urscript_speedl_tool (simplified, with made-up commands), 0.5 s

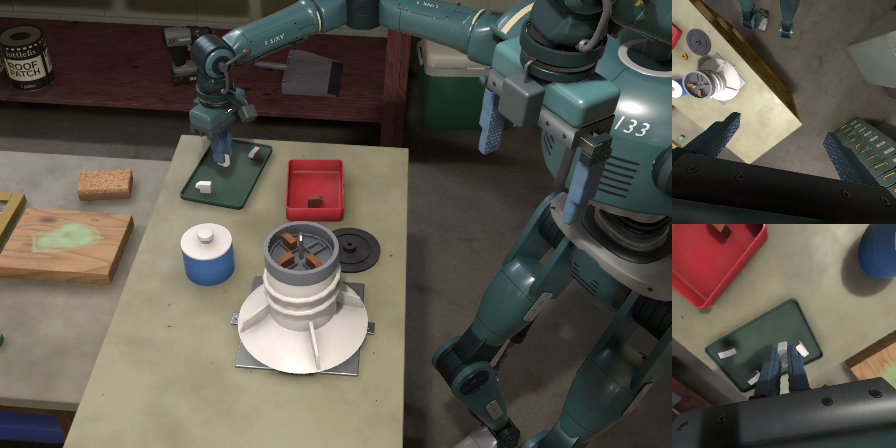R -202 909 1163, 0 100 -1, -50 -1 -87, 10. L 193 470 576, 0 100 0, 52 0 -86, 110. Base. Camera 1002, 1 68 73, 100 -1 0

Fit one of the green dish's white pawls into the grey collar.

right: speedl(in_tool([0.192, 0.103, -0.116, 0.01, 0.00, 1.18]), a=5)
right: rq_move(254)
left: speedl(in_tool([0.000, 0.000, 0.000, 0.00, 0.00, 0.00]), a=5)
left: rq_move(0)
set_base([0.000, 0.000, 0.000])
